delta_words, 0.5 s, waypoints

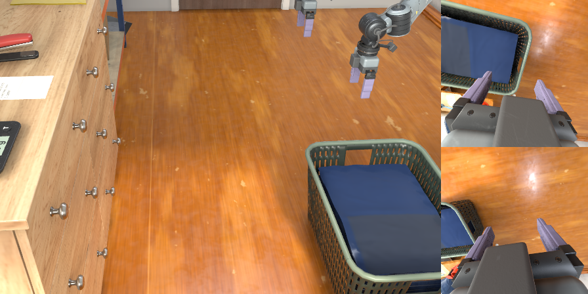R 345 748 1809, 0 100 0, -12 0 99, 94. L 477 780 1407, 0 100 0, -12 0 99, 94. Base. Camera 1354, 1 59 80, 100 -2 0

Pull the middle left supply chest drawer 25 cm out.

R left 3 up 1 near 3 tipaway 0 L left 3 up 2 near 3 tipaway 0 B568543499
